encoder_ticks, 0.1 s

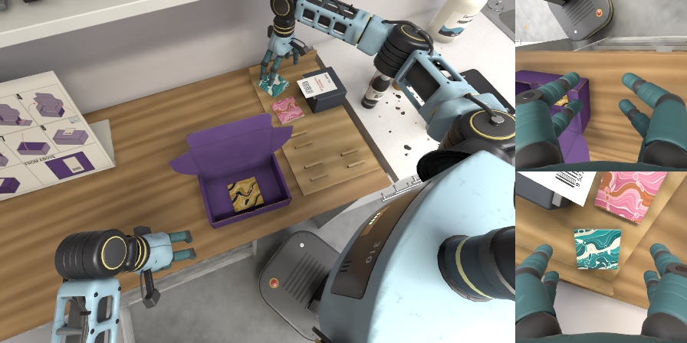R joints 73 46 -67 61 76 -94 -75, 575 -379 1011, -2 2 -100, 5 100 1, 110, tips 19 -63 132, 19 63 131, -19 63 131, -19 -63 132. L joints 67 68 -65 116 98 -92 -74, 397 231 1051, -13 -22 -97, 51 82 -26, 46, tips 18 31 131, 19 -31 131, -19 -31 131, -19 31 131. Torso joints 784. Base. Camera 231 158 1638, 24 -30 -92, -77 -64 1
2879,2577,1287,2741,2909,977,1192,110,19,-63,132,19,63,131,-19,63,131,-19,-63,132,2808,2819,1309,3372,3162,998,1201,46,18,31,131,19,-31,131,-19,-31,131,-19,31,131,784,0,0,2048

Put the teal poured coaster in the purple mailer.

2886,2567,1286,2719,2894,987,1181,110,19,-63,132,19,63,131,-19,63,131,-19,-63,132,2808,2822,1309,3376,3163,998,1204,46,19,31,131,19,-31,131,-19,-32,131,-19,31,131,784,0,0,2048
